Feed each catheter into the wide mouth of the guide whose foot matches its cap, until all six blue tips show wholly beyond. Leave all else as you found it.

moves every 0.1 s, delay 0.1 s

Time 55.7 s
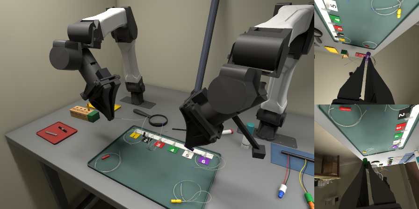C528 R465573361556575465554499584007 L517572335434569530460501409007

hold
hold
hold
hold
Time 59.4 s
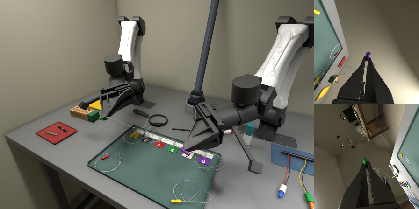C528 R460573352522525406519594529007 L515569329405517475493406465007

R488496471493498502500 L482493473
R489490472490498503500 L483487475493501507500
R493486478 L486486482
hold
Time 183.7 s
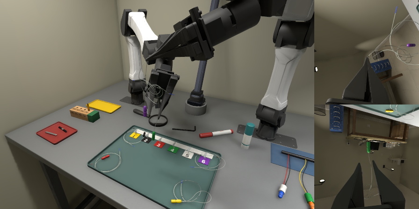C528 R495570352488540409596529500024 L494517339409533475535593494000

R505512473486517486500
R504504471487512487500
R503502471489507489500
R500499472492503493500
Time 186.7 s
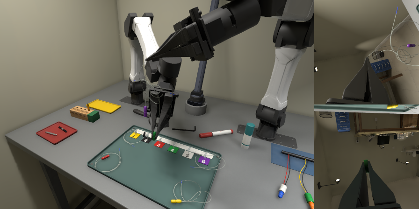C528 R493578340480533408597519486007 L495517339409533475535593494000

R470494524509493516500 L511493499
R472494521510493516500 L510491500
R474497521510492516500 L510490501
R474499521511492515500 L509490502499500504500
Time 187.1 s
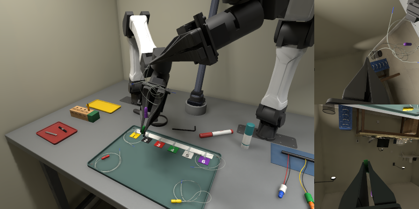C528 R485575344479535409594531490007 L497519338410534474536593496000

R474500522511492514500 L510491502498500503500
R474501522510493514500 L510492501496501503500
R475500522510493513500 L510493501
R475501522510493513500 L510494501
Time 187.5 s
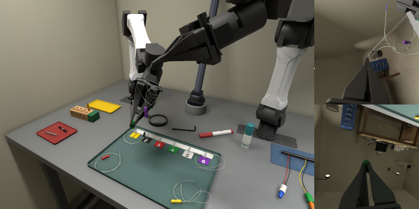C528 R478573347478538410590542495007 L498519338410534474536593496000

R476501522510493512500 L509493501496501503500
R476500522509493511500 L508492501
R476501523509493510500 L508491501
R476501523509493510500 L509491501
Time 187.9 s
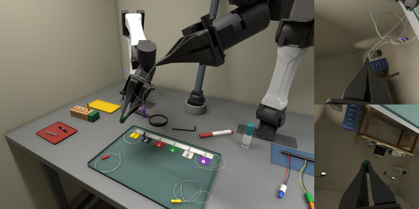C528 R471571351476540412586551500007 L499520338410534474537593496000

R476502523509494510500 L509492501496501503500
R477502522509494510500 L509492501
R478503523509493509500 L508492501
R478503524509493509500 L508493501
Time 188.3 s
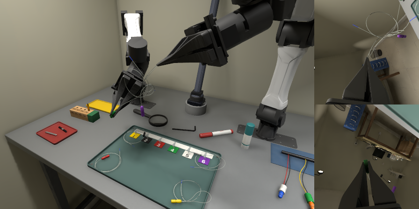C528 R464569356475542413582558504007 L500520338410534474537593495000

R478503524509494508500 L508494501
R479503524509494508500 L509494501
R480503522509494508500
R480504522509494507500 L509492501
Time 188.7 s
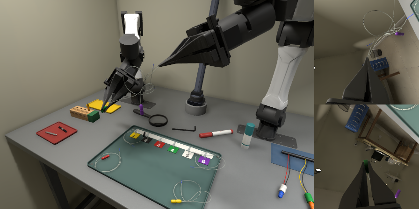C528 R456568360474544414577563509007 L501520337410534474537593495000

R479505522509494507500
R479505522509494506500 L508492502
R479505523508494506500 L508492502
R480505523508494506500 L508493502
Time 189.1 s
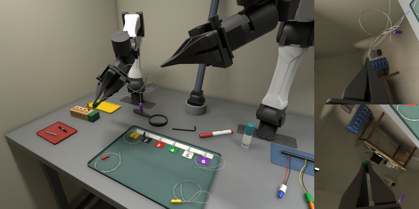C528 R449566365472546415573567512007 L502520337410534474537593495000

R481505523508494505500 L508493501496501503500
R482505522508494505500 L508493501
R482505522 L508493501
R483506521507495503500
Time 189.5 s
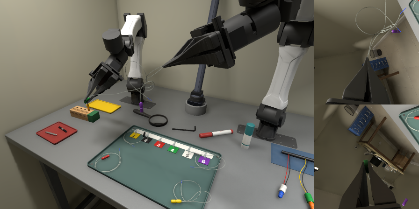C528 R442565369471547417569570515007 L503521337410534474537593495000

R488507518506495502500
hold
L505492501
hold
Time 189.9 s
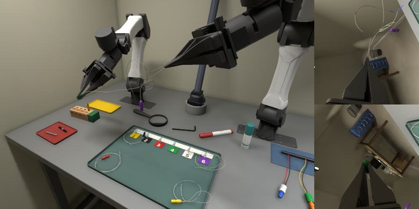C528 R436564373470548418567572517007 L504521337410534474537593495000

hold
hold
hold
hold
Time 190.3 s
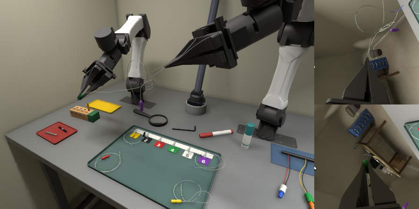C528 R436564373471549417567572519007 L504521337410534474537593495000

R495505512503499500500 L501494500497500501500
R487500517503500501500 L497495499498500499500
R479490519501501502500 L496495499498500498500
R476481518500501503500 L497494499
R477479517500500503500 L498494498
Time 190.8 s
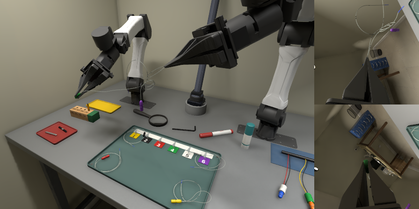C528 R432564375469548418567572517007 L504521337410534474537593494000

R477480515500500503500 L499498498
R477480515500500503500 L499501498
R479481516500500503500 L499501498
R480484516 L498499498502499498500
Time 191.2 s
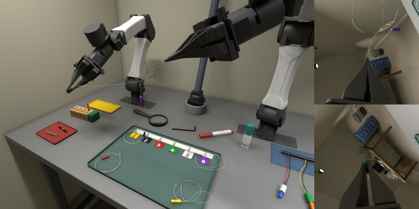C528 R424561381464548420566574515007 L504518337409533473536593493000

R480485516501499502500 L498498498503498499500
R479488515502499502500 L498498498
R478491513503499501500 L498498498
R478492513503499501500 L498497499
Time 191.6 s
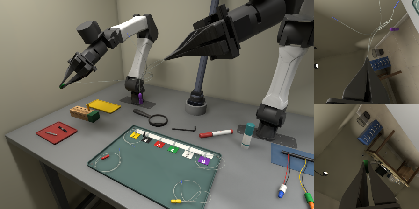C528 R417559386460549423566574513007 L504517337409533473536593493000

R477494513503499501500 L498496499
R477496513503499500500 L498496502503500499500
R477496513503499500500 L498496504503501500500
R477494513503500500500 L497496505504502499500
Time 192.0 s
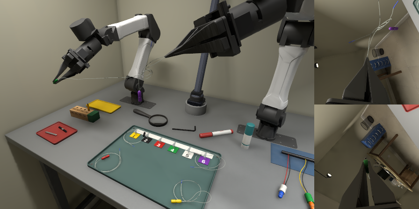C528 R409557391456549425565575512007 L504516338409533473536593494000

R477491513503500501500 L497496505
R477491513503499501500 L498495505
R477491513503499501500 L498496505
R476493513503500501500 L498498505
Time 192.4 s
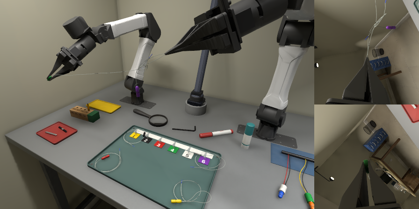C528 R401556396453550427565576510007 L504514338409533473535593494000

R476495513503500500500 L498498504
R476495513503500500500 L497497504503502500500
R475494514503500500500 L497496504
R475493514 L497497504
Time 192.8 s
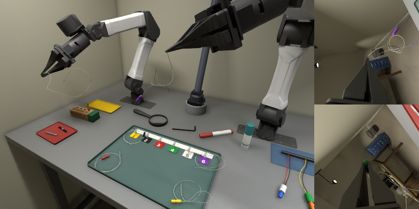C528 R394554401450551430564576509007 L504513338409533474535593494000

R477493513502499501500 L497496504
R483495508502498500500
hold
hold
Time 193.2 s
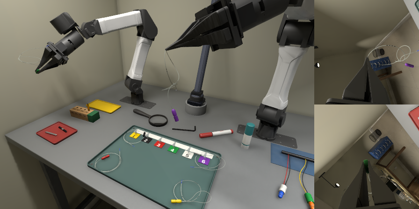C528 R386553406446551433564577508007 L504512338409532474535594494000

R500498497 L497501504
hold
hold
hold
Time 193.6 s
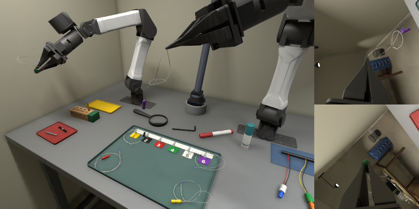C528 R385553406447552433564577509007 L504512338409532474535594494000

hold
hold
hold
hold
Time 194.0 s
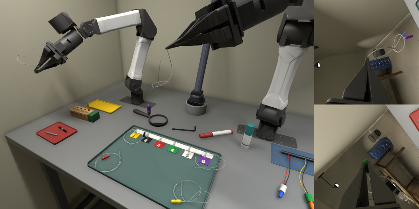C528 R385553406447552433564577509007 L504512338409532474535594494000

hold
hold
hold
hold
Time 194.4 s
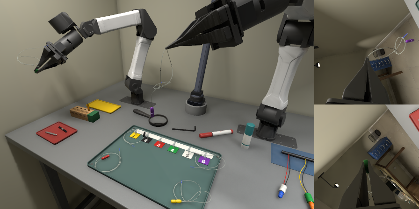C528 R385553406447552433564577509007 L504512338409532474535594494000

hold
hold
hold
hold
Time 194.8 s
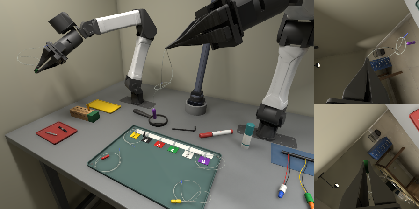C528 R385553406447552433564577509007 L504512338409532474535594494000

hold
hold
hold
hold
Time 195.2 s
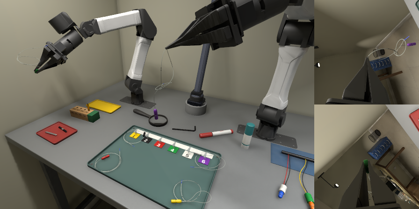C528 R385553406447552433564577509007 L504512338409532474535594494000

hold
hold
hold
hold
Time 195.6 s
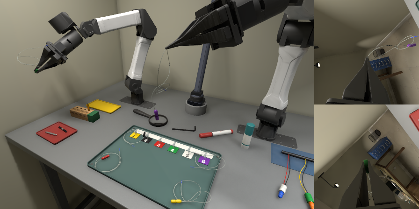C528 R385553406447552433564577509007 L504512338409532474535594494000

hold
hold
hold
hold
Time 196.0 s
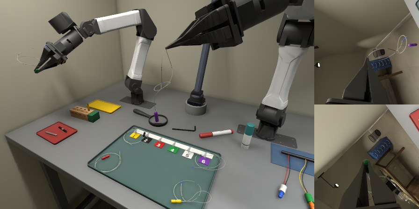C528 R385553406447552433564577509007 L504512338409532474535594494000

hold
hold
hold
hold
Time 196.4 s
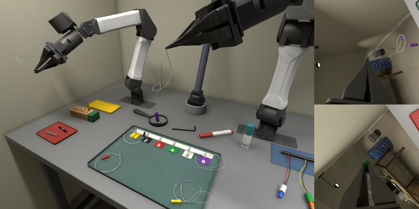C528 R385553406447552433564577509007 L504512338409532474535594494000

hold
hold
hold
hold
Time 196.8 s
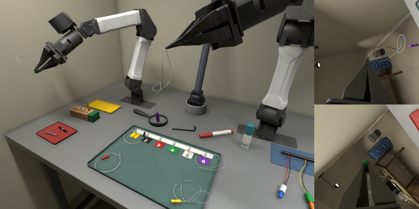C528 R385553406447552433564577509007 L504512338409532474535594494000

hold
hold
hold
hold
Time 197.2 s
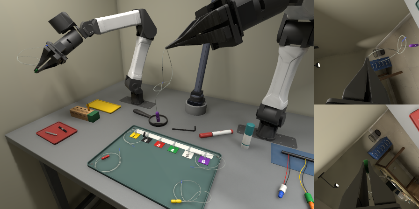C528 R385553406447552433564577509007 L504512338409532474535594494000

hold
hold
hold
hold
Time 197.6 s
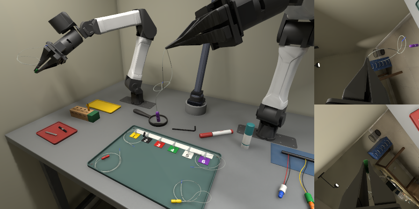C528 R385553406447552433564577509007 L504512338409532474535594494000

hold
hold
hold
hold
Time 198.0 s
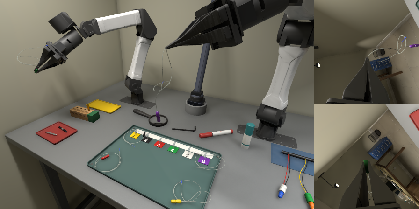C528 R385553406447552433564577509007 L504512338409532474535594494000

hold
hold
hold
hold
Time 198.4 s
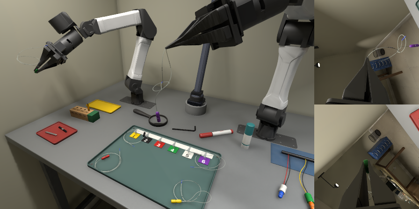C528 R385552406447552433564577509007 L504512338409532474535594494000

hold
hold
hold
hold
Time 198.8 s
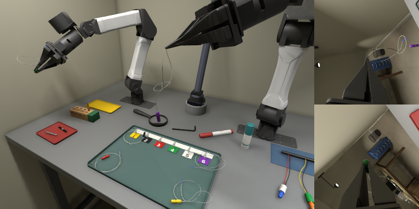C528 R385552406447552433564577509007 L504512338409532474535594494000

hold
hold
hold
hold
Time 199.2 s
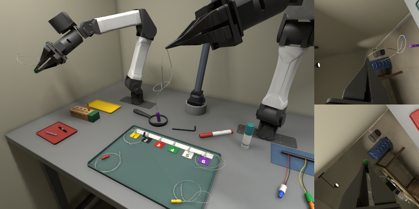C528 R385552406447552433564577509007 L504512338409532474535594494000

hold
hold
hold
hold
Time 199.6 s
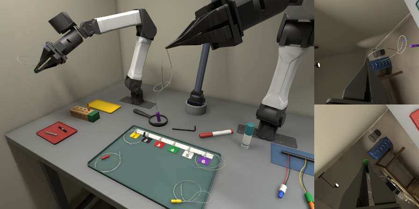C528 R385552406447552433564577509007 L504512338409532474535594494000

hold
hold
hold
hold
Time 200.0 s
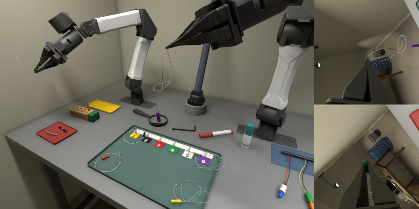C528 R385552406447552433564577509007 L504512338409532474535594494000

hold
hold
hold
hold
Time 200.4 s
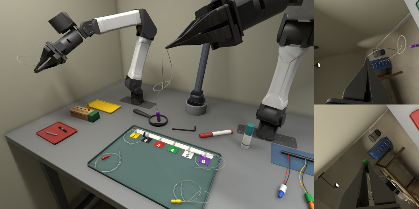C528 R385552406447552433564577509007 L504512338409532474535594494000

hold
hold
hold
hold
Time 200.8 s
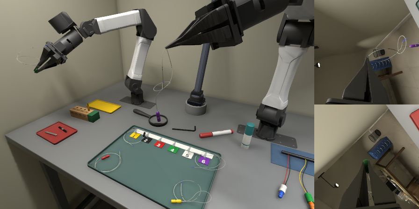C528 R385552406447552433564577509007 L504512338409532474535594494000

hold
hold
hold
hold
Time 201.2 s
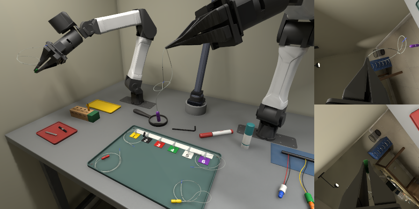C528 R385552406447552433564577509007 L504512338409532474535594494000

hold
hold
hold
hold
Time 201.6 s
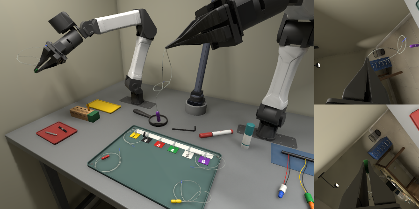C528 R385552406447552433564577509007 L504512338409532474535594494000

hold
hold
hold
hold
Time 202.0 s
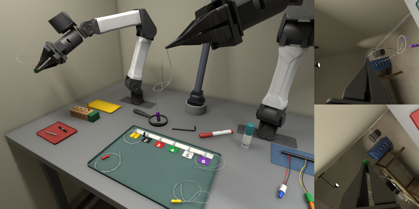C528 R385552406447552433564577509007 L504512338409532474535594494000

hold
hold
hold
hold
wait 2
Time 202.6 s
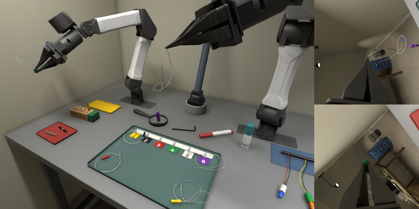C528 R385552406447552433564577509007 L504512338409532474535594494000

hold
hold
hold
hold
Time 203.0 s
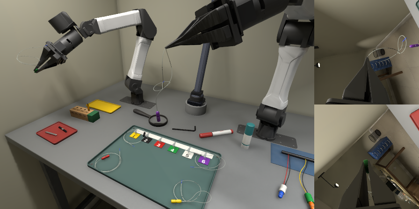C528 R385552406447552433564577509007 L504512338409532474535594494000

hold
hold
hold
hold
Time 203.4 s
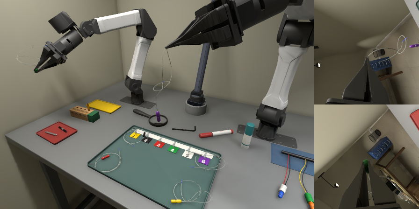C528 R385552406447552433563577509007 L504512338409532474534594494000

hold
hold
hold
hold
